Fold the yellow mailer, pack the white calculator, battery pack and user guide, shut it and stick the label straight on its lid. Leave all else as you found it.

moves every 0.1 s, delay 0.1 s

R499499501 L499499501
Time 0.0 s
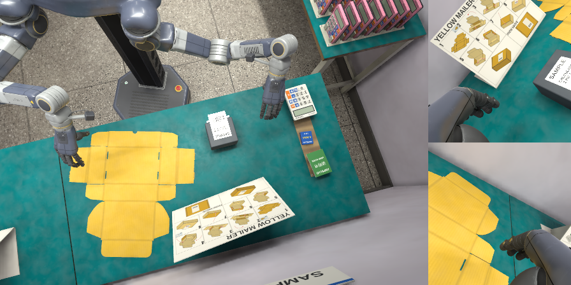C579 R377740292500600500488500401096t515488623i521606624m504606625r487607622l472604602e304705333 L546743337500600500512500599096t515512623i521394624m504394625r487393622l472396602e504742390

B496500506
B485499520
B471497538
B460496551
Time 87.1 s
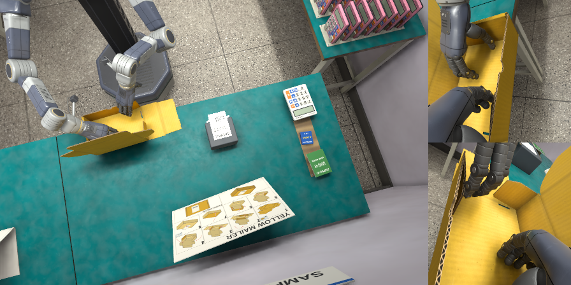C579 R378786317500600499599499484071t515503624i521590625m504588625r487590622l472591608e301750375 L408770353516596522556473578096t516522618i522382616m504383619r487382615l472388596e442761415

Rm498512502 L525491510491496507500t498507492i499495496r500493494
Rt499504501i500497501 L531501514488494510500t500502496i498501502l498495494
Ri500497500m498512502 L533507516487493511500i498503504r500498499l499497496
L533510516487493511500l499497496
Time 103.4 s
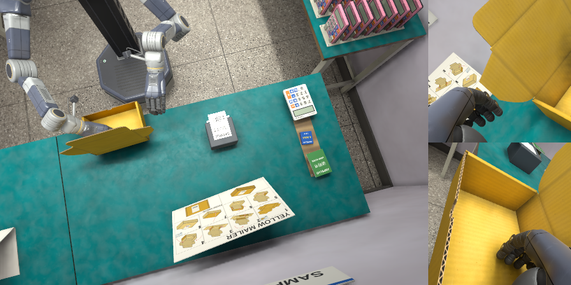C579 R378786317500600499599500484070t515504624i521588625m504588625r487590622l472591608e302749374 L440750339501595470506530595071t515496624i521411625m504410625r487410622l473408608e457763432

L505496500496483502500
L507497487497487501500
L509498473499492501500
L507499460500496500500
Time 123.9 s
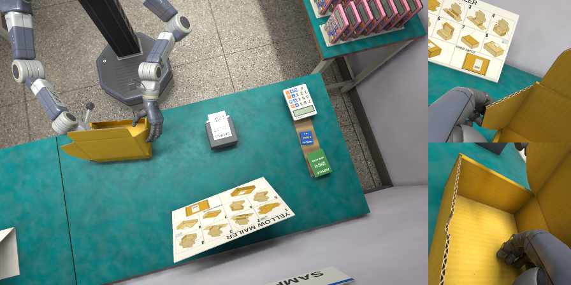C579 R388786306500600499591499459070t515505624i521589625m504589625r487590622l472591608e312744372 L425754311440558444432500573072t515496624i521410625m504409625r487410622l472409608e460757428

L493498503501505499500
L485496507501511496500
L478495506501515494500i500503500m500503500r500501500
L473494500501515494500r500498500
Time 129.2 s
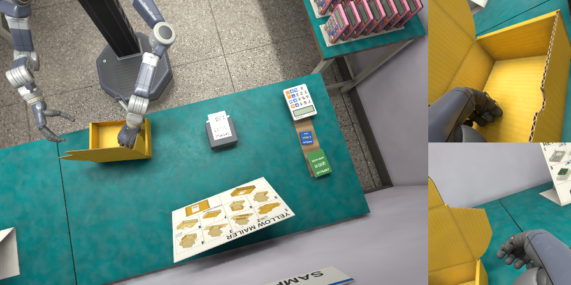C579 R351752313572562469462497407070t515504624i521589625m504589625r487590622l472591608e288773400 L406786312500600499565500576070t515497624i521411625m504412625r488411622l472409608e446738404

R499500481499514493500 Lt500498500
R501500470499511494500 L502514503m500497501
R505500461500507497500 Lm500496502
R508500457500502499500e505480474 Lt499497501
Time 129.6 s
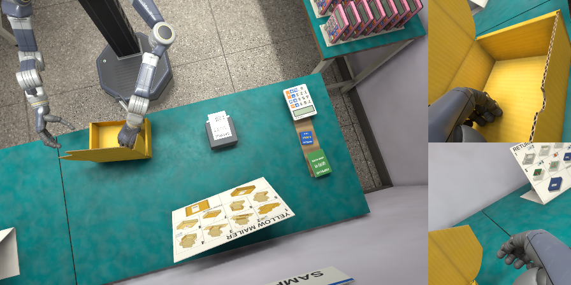C579 R351752304570554453444501417070t515504624i521589625m504589625r487590622l472591608e292774398 L406786312500600499565500576071t515497624i521411625m504412625r488411622l472409608e446738404

R514500466500496500500e503481477
R520500480500492500500e503486483 Li500498501
R524500490500489500500e502489488 Lt499496500m499495502
R525500495500487500500e501490490 Lm499494502
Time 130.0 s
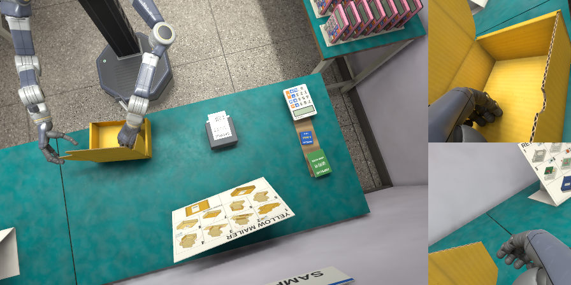C579 R357752290572553456447502415070t515504624i521589625m504589625r487590622l472591608e294766389 L406786312500600499565500576070t515497625i521412625m504413625r488411622l472409608e446738404

R517500503500494500500e502497497 Lt499499500i500497500m499495501
R507500511500503500500 Lt500496500i500501499m500499500
R503500514500509500500 Lt500491501i500503500m500501500
R504501514500511500500 Lt500490500i500504500
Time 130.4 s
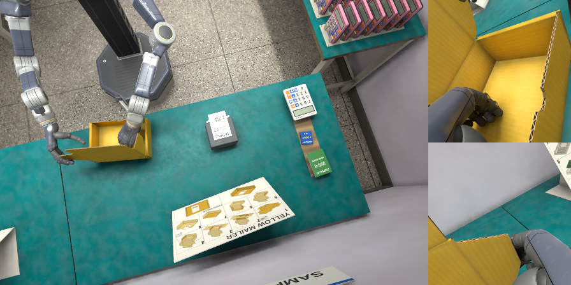C579 R364751291576553462454502411070t515504624i521590625m504589625r487590622l472591608e295765387 L406786312500600499565501576070t515497624i521411626m504412625r488411622l472409608e446738404

R504500516500508501500 Lt500492500i500503500
R504500518501504502500 Lt500494500i500502500
R505500518501501503500r500497500 Lt500496500i500501500m500499500
R507499517501499504500r500496500
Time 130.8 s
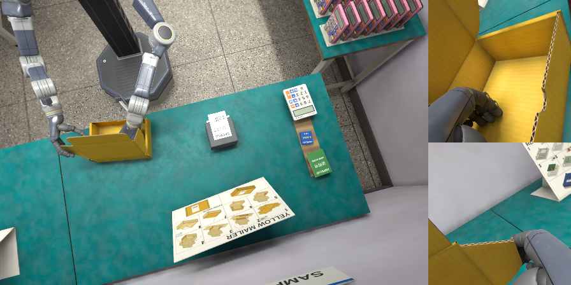C579 R365752299570555454444501417070t515504624i521590625m504589625r487593622l472591608e299769391 L406786312500600500565500576068t515496624i521412625m504413625r488411622l472409608e446738404

R509499517501497505500r500495500 Lt500497500
R510498516501494505500r501494500 Lt500498501i500500501m500498501
R508498511501494503500m501498500
Rm501497500r501496500 Lt500499500
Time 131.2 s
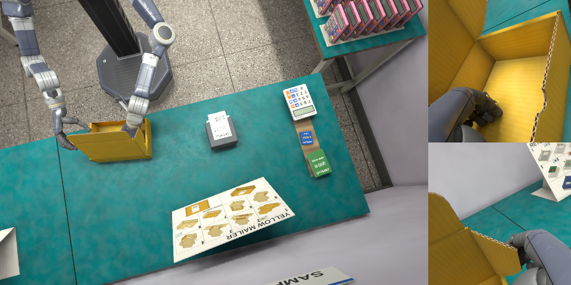C579 R368751305568559457448499415072t515504624i521592625m503591625r487590622l472591608e299769391 L406786312500600500565500576068t515496624i521412625m504413624r488411622l472409608e446738404

R503500501i500496501r500498500 Li500499500
Ri500495501
Ri500494501m500496500r499500500
R503500501r500501500
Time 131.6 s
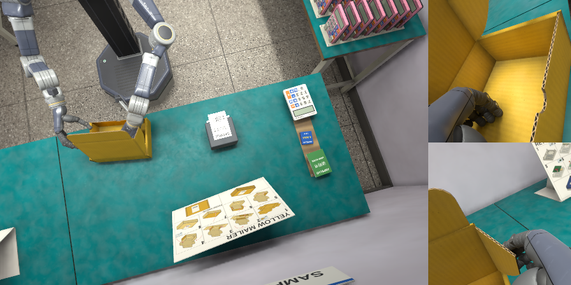C579 R369751306569560459450499414073t515504624i521593625m504591626r488587622l472591608e299769391 L406786312500600499565501576068t515496624i521412625m504413625r488411622l472409608e446738404

R507501506500496501500i500493500m500496499r500502500
R513502511500492503500r500502500e496498498
R519501509500489504500
R524498502500488504500i501491500m500501500r500501500
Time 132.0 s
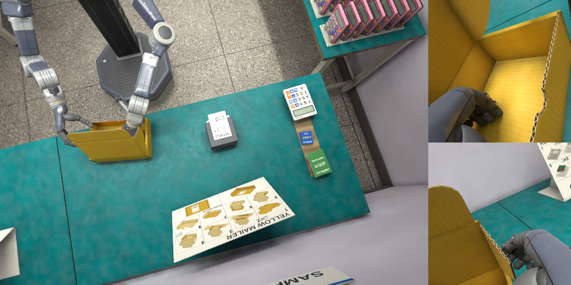C579 R370752308569561462454498411071t515504624i520593625m504587625r488589622l472591608e298769390 L406786312500600499565501576068t515496624i521412625m504413625r488411622l472409608e446738404

R527497495499489503500i502489501m500502501
R525498489498492502500
R519499483498494501500
R515500480499494501500i501500501m500501500
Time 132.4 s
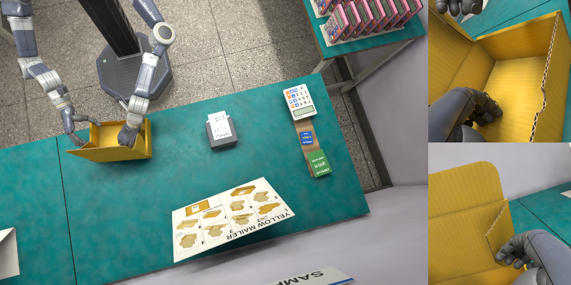C579 R380751307571564471467494406067t515504624i521584625m504589625r488590622l472591608e300764386 L406786312500600499565501576068t515495624i521412625m504412625r488411622l472409608e446738404

R510501477499496500500i500503500
R506501478499498500500i500504500
R501501497i500504500e498497498
R496500522i500505500e491508508
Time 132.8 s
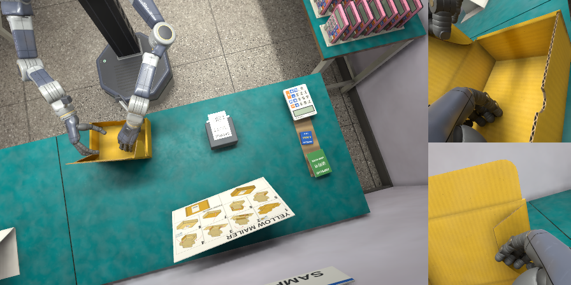C579 R386751299572564475473493404067t515504624i521584626m504588625r488590622l472591608e303760381 L406786312500600499565501576068t515495624i521412625m504412625r488411622l472409608e446738404

R493501538501497503500
R492502542502493507500i500504499
R493503537503490510500i500501499
R494503530504488512500
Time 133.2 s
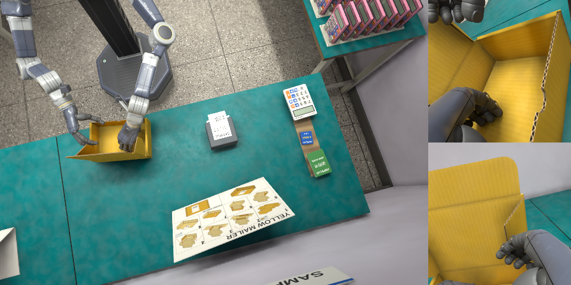C579 R383751312570568479478493403070t515504624i522589626m504589625r488590622l472591608e299764385 L406786312500600499565501576068t515495624i521412625m504412625r488411622l472409608e446738404

R495502518503491509500
hold
hold
hold
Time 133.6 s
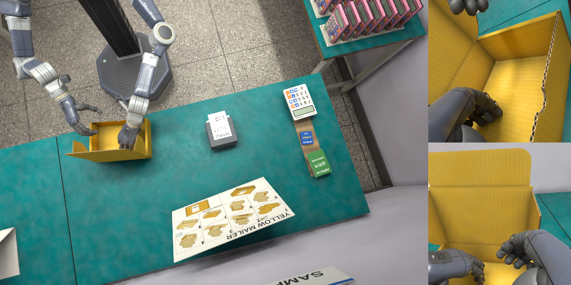C579 R381752321564576489490494401070t515504624i522589625m504590625r488590622l472591608e296763385 L406786312500600499565501576068t515495624i521412625m504412625r488411622l472409608e446738404

hold
R496501505499494505500e492495497 L502493504502501498500
R492502510497489510500 L502473505502502498500
R490501513496487511500 L501453505t500501500
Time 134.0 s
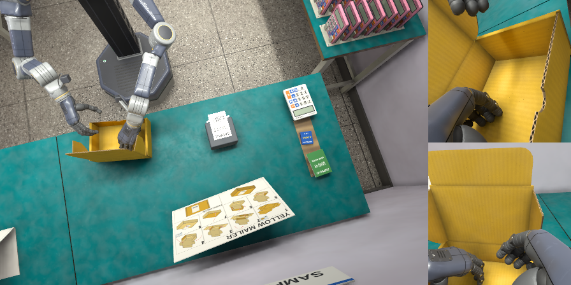C579 R380753322560580492496493400070t515504624i522589625m504590625r488590622l472591608e293761384 L406784312501600501566499575069t515495624i521411625m504411625r488411622l472409608e447736404

R490501516496487511500 L501448511500501500500
R490503516495488511500 L505456522498500502500e521488510
R492505514495488511500 L510467531497499503500e531497522
R494507514495487511500 L517481540496499504500e535509532
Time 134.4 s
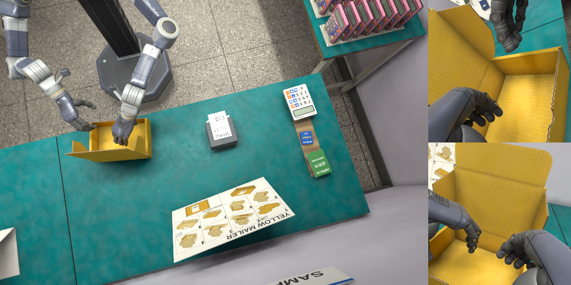C579 R375754327549587496514488402070t515504624i522589625m504590625r488590622l472591608e290760384 L407766317500600499567500574070t515495624i521411626m504411625r488411622l472409608e453731406

R494507515495487511500 L521492546496498505500e535520542
R496508516494488511500 L517502550494496506500e531528550
R497509516494488510500 L510510550493494506500
R498510517494487510500 L504523542494492505500
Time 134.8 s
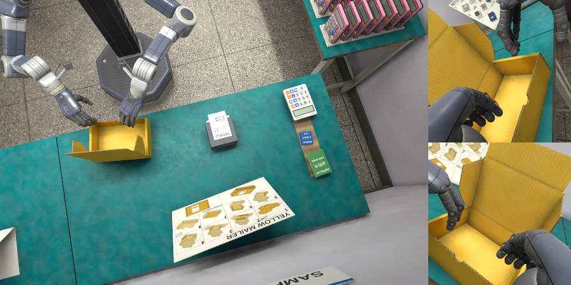C579 R372758334534594497535484408070t515504624i522589625m504590625r488590622l472591608e286759385 L415762335494599491564511576070t515495624i521411626m504411625r488411622l472409608e469738424

R499511517493488510500 L500534530495493505500
R501513517492488509500 L499538513497496503500
R501515517492488508500 L499536500e492518511
R500522515493490508500e492507510 L499522497
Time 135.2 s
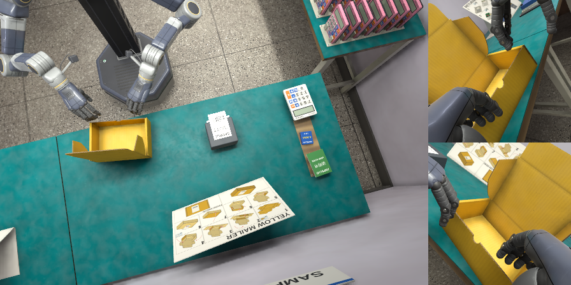C579 R372763341521597491554481418070t515504624i522589625m504590625r488590622l472591608e283760387 L416774348488598482555521581070t515496624i521411626m504411625r488411622l472409608e470755443

R500529512494492506500e493511514 L500507500
R500534505496495503500e495515518
R500532497 L499499500
R501520486 L500499491
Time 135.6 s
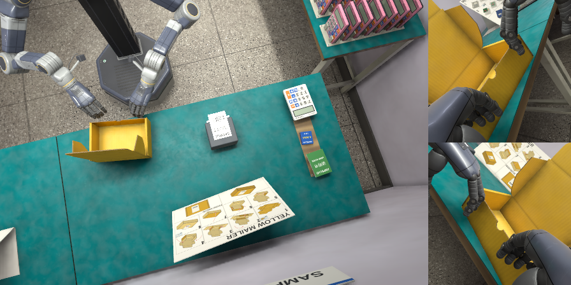C579 R372775345513598484565480427070t515504624i522589625m504590625r488590622l472591608e280764393 L416780347489598483555521581070t515496624i521411626m504411625r488411622l472409608e469757444

R501507478 L501500483
R501500474 L502500480500499500500
R501499474500499500500 L501500480l500499500
R502499475500498500500 L501499480500498500500
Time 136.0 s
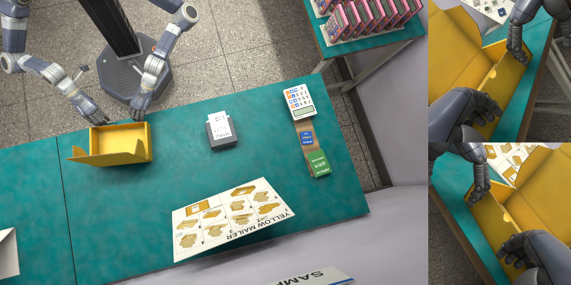C579 R372780336513598485566480427070t515504624i522589625m504590625r488590622l473591609e281764392 L416780341489598483555520581070t515496624i521411626m504411625r488411622l473409608e468755439

R502499475500497500500 L501499480500497500500
R502499475500496500500e503486486 L501499481499496500500
R501499474500496499500e503486486 L500499481499495500500
R501499475500495499500e505487488 L500499480500494500500
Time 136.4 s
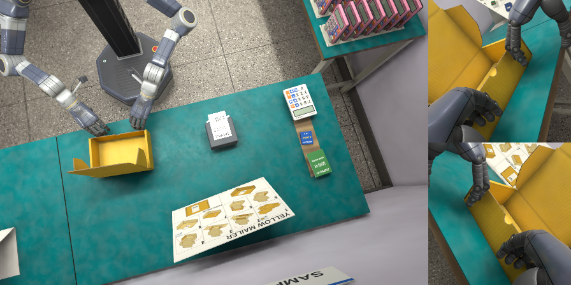C579 R373780325513598486569480430070t515504624i522589625m504590625r488590622l473591609e283759387 L417780332489598483551521583070t515496624i521411626m504411625r488411622l473408608e466753432

R502499475499494500500e507487488 L501499480500494500500
R502500475499494500500 L501500481499493500500
R501500476500494500500 L501500483499493499500
R501499486500496500500 L500499490
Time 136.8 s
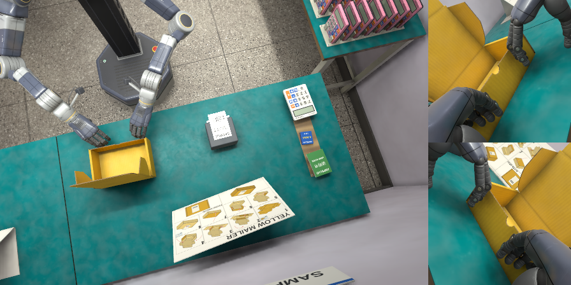C579 R374780313515598487575480437070t515504624i522589625m504590625r488590622l473591609e285753381 L417780323491598482543521588070t515496624i521411626m504411625r488411622l473408608e463750426

L499498497500499500500
R500499501
L500499502
hold
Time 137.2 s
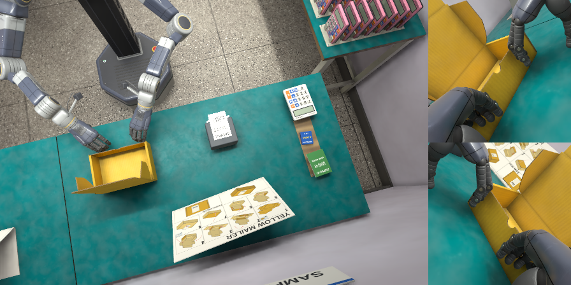C579 R375780310515598487577480439070t515504624i522589625m504590625r488590622l473591609e287752379 L417780320492598481540520589070t515496624i521411626m504411625r488411622l473408608e462749423

hold
R499499502
R498499503 L500500501
hold
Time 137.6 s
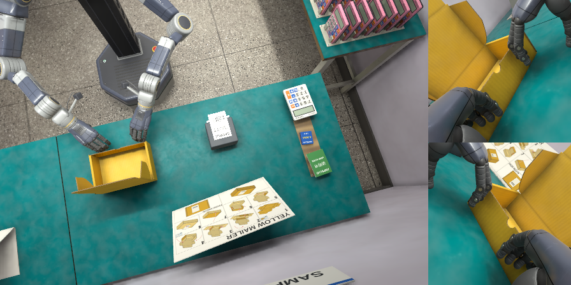C579 R374780310515598487577480439070t515504624i522589625m504590625r488590622l473591609e287752379 L417780320492598481540520589070t515496624i521411626m504411625r488411622l473408608e462749423

hold
R500499501
hold
R494494505t500508500i499492500m500493500r500493500l500493501 L503495507t500506500i500494500m500494500r499493500l499495498e505497504
R480483516t500504500i499496500m500495500 L510484522t500514500i500489500m500485500r500489500l500492496e514497516
R466477526t500514500i499492501r500494500 L517478536t500521496i500479495m500479497r500479497l500486493e519500527
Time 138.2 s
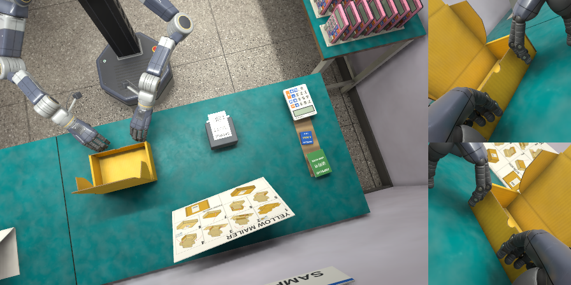C579 R373779311515598487577480439067t515506624i521588625m504588625r488588622l473589609e286752380 L418780321492598481540520589072t515497624i521410626m504410625r488409622l473407608e463749424

R459481531500499499500t500505500i500495500m500496500r500496500l500497500 L521486543t500520493i500479492m500483495r500481495l500484490e518506535
R456488532500498499500t500504500i500495500m500495500r500495500l500496500 L523496545501501500500t500514493m500486494r500486495
R455492532499498499500t500501500i500496500m500495500e468512534 L525500545501502500500r500492496
R455493532499498498500t500504500m500499500e470512538 L526500544501503499500m500496498
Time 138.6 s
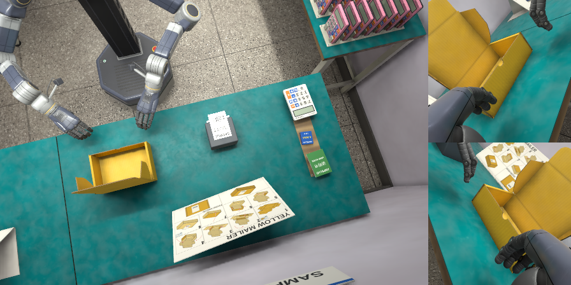C579 R357772323517598487577479440051t515515624i521580625m504582625r488581622l473582610e272756390 L427774338492598481540521589096t515520619i521386619m504387621r488387618l473393600e471751439

R455494532499497497500t501518497i500491499m500496499e475513541 L526500544502504499500
R454494532499495497500t500502500i500498500m500498500 L526501544502504499500
R454495532499495497500t500496501i500502500m500498500 L527501544502505499500
R454496532499495496500 L527501544503506499500
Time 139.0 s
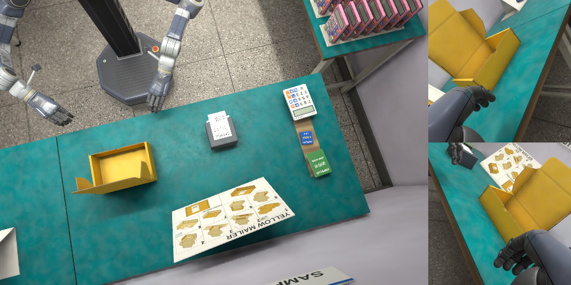C579 R337769336521597485579474444035t516526623i521573625m504578625r488578622l473580610e260762409 L438774357492598482545519587096t515523617i521384618m504383619r488383615l473392599e473755458

R453497531498494495500 L528500543503507498500e500498535
R453498531498493495500 L528501542503507498500e499497533
R453499531498493495500 L529502542503508498500e498497530
R453499530497492495500 L529501542503508498500e497497527
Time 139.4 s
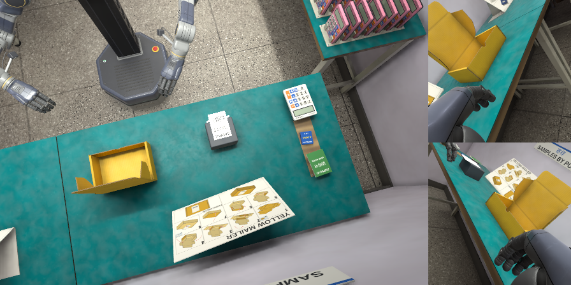C579 R318767350529594484581467452046t515517625i521577625m504577625r488578622l473580610e259768430 L451774375493599486553515583096t515523617i521384618m504383619r488383615l473392599e472756474

R452499530497492494500e515514522 L530501541503508498500l499496497e498495525
R459500526498493495500e520516510 L530502541504509498500e498493522
R478500514499496497500e511508502 L531502540504509498500e499492519
R494500504 L532503540504509498500l499496497e500491517
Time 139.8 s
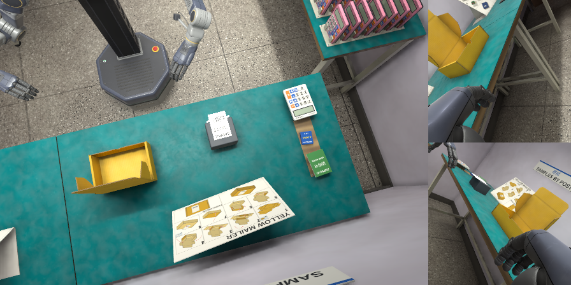C579 R299767362538591482582458462046t515517625i521577625m504577625r488578622l473580610e264774440 L464775394495599491564510576096t515523617i521384618m504383619r488383615l473390598e471754486

L532503540504510497500e501489515
L531503539504511497500e502488513
L531503539504510497500e503487511
R499500501 L526503533503509498500e503488509
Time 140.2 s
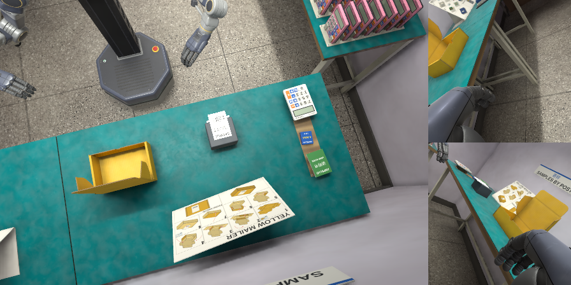C579 R298767363539590483583457463046t515517625i521577625m504577625r488578622l473580610e265774440 L479777413498600497576503565096t515523617i521384618m504383619r488383615l472386595e471749494

L514501518e502493504
Le501498500
hold
hold
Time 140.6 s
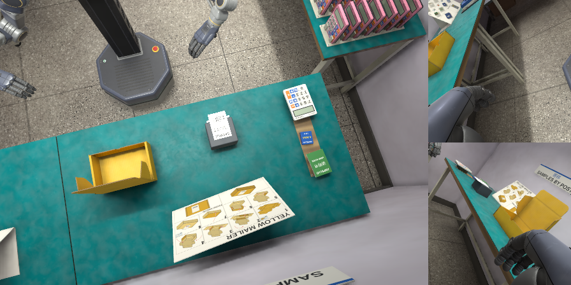C579 R297767363539590483583457463046t515517625i521577625m504577625r488578622l473580610e265774440 L485777420499600499580501560096t515523617i521384618m504383619r488383615l472386595e471747495

hold
hold
R500496501e500496500 L499496501e500497499
R500489501e500489500 L499488501e500489499
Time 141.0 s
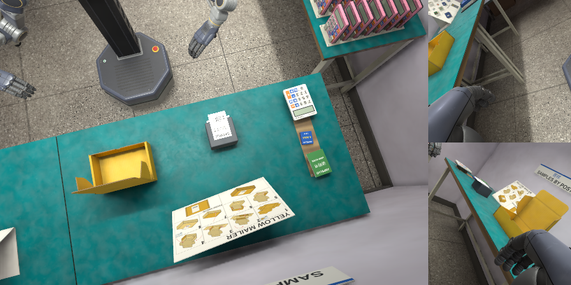C579 R297767363539590483583457463046t515517625i521577625m504577625r488578622l473580610e265774440 L485777420499600499580501560096t515523617i521384618m504383619r488383615l472386595e472747495

R499481501e499482499 L500480501e501481499
R499475501e498478498 L500475501e502478499
R499475501e498478498 L499475500e501478499
R500477501e499479499 L499477500e501479499
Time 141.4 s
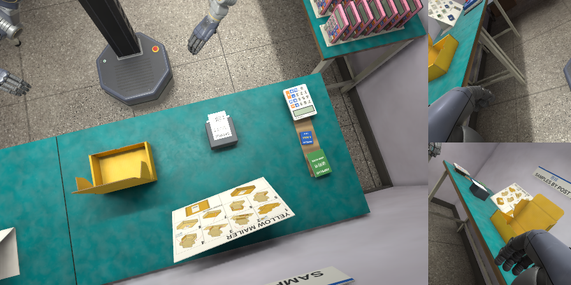C579 R297758363539590483583457463046t515517625i521577625m504577625r488578622l473580610e264767440 L485768420499600499580501560096t515523617i521384618m504383619r488383615l472386595e472740495

R500480500e500480500 L499480501e500480499
R500482500e501480501 L500482501e499481500
R499487501e504483502 L500487501e498483500
hold
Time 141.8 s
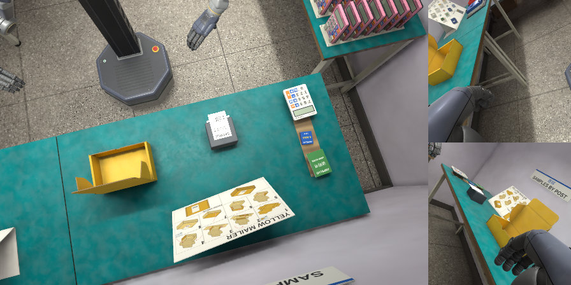C579 R298749363539590483583457463046t515517625i521577625m504577625r488578622l473580610e264758440 L485760419499600499580501560096t515523617i521384618m504383619r488383615l472386595e472731495

hold
hold
hold
hold
L499499501 B500501500
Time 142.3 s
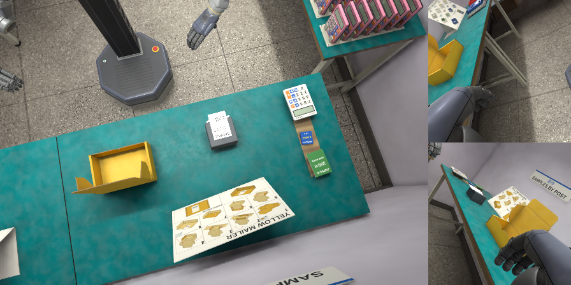C579 R297749363539590483583457463046t515517625i521577625m504577625r488578622l473580610e265756440 L485759419499600499580501560096t515523617i521384618m504383619r488383615l472386595e471729495

B501505498
B503512495
B506520492
R503499501 B508527490
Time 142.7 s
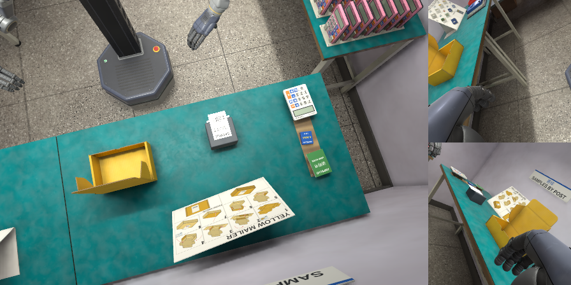C579 R298749364539590483582457463046t515517625i521577625m504577625r488578622l473580610e267756441 L486759419500600499580501560096t515523617i521384618m504383619r488383615l472386595e474729494

B509534488
B511540485
B513546482
B514551480
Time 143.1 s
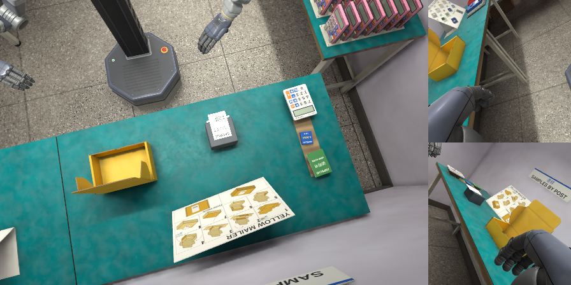C579 R312749366539590481581457459046t515517625i521577625m504577625r488578622l473580610e286756444 L502759412500600499583501556096t515523617i521384618m504383619r488383615l472386595e495729487

B515555479
B517559478
B518563476
B519566475
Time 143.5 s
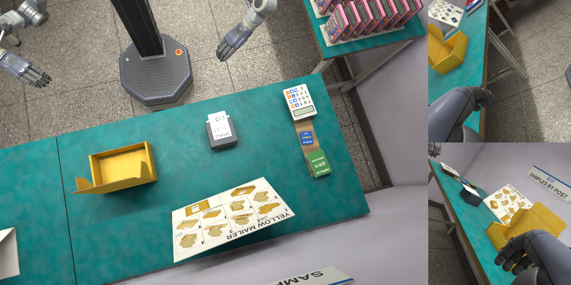C579 R328749367537590479578457455046t515517625i521577625m504577625r488578622l473580610e304756447 L520759403499600499586501551096t515523617i521384618m504383619r488383615l472386595e515729480

B519567475
B519568474
B519568474
B519567474
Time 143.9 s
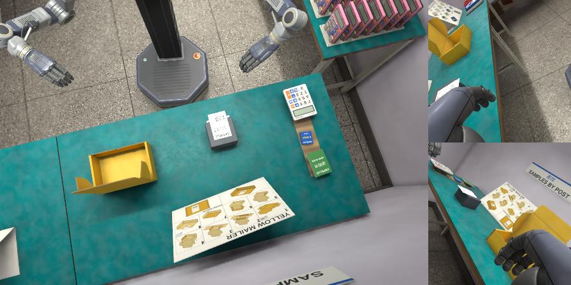C579 R351749368535590476574457449046t515517625i521577625m504577625r488578622l473580610e333756450 L545759389499600500590501545096t515523617i521384618m504383619r488383615l472386595e546729466

B519565475
B518562476
B517559478
B515555479
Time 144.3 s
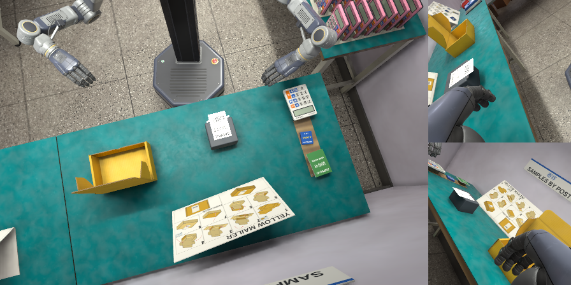C579 R373749367533590473570457443046t515517625i521577625m504577625r488578622l473580610e361756450 L568759373499600500593501537096t515523617i521384618m504383619r488383615l472386595e575729449

B514551481
B513546483
B511540485
B509533487
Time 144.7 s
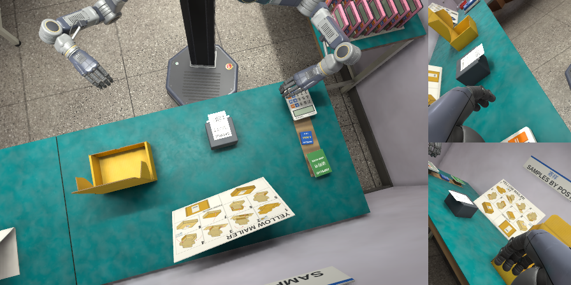C579 R390749366532590471567457439046t515517625i521577625m504577625r488578622l473580610e383756449 L586759360499600500595501532096t515523617i521384618m504383619r488383615l472386595e597729435

B507526490
B505519493
B503512495
hold
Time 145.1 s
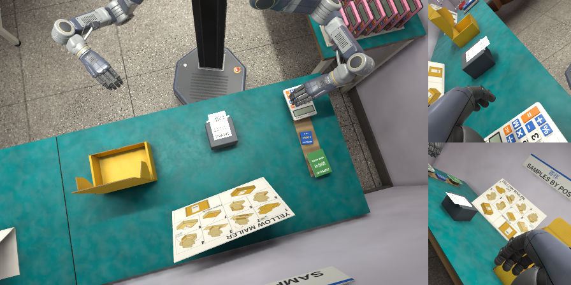C579 R400749364531590470565457437046t515517625i521577625m504577625r488578622l473580610e396756448 L595759351499600500596501529096t515523617i521384618m504383619r488383615l472386595e609729427

hold
hold
L494511502
L490524503500499499500
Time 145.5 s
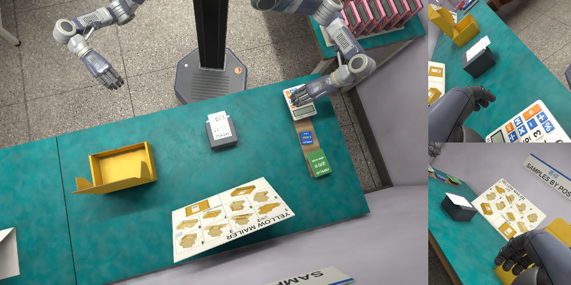C579 R399749364531590470564457437046t515517625i521577625m504577625r488578622l473580610e396756448 L595760351499600500596501528096t515523617i521384618m504383619r488383615l472386595e608731427

L493530502
L498530502
L499524501e495508503
L499517501
